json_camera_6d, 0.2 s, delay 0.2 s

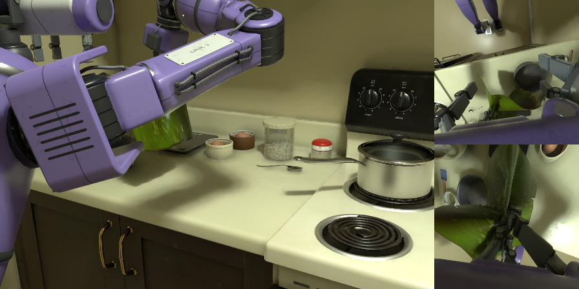R -162 -156 1193, -22 88 42, 84 39 -38, 0. L -358 -199 1057, 2 96 29, -86 -13 50, 128. Camera 452, -2 -96 -29
{"right": {"position": [-0.162, -0.156, 1.193], "rotation": [0.501, -0.264, 0.824, 0.837, 0.392, -0.383], "gripper": 0.000}, "left": {"position": [-0.358, -0.199, 1.057], "rotation": [-0.517, 0.258, -0.816, -0.856, -0.134, 0.499], "gripper": 0.128}}

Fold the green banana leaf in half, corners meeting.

{"right": {"position": [-0.160, -0.143, 1.200], "rotation": [0.505, -0.258, 0.823, 0.751, 0.602, -0.272], "gripper": 0.000}, "left": {"position": [-0.357, -0.199, 1.057], "rotation": [-0.516, 0.258, -0.817, -0.856, -0.134, 0.499], "gripper": 0.128}}
